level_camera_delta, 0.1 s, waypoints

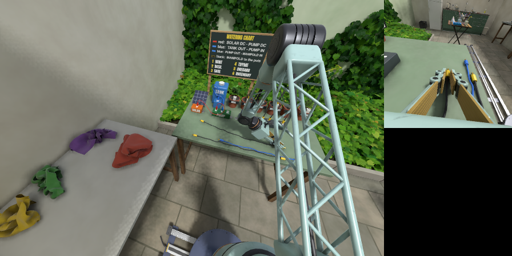R 627 749 540, 80 53 -29, -35 1 -94, 14. Base. Camera 781, 0 73 69, 100 0 0

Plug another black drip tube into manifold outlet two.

R493460525513509513486 B500500500
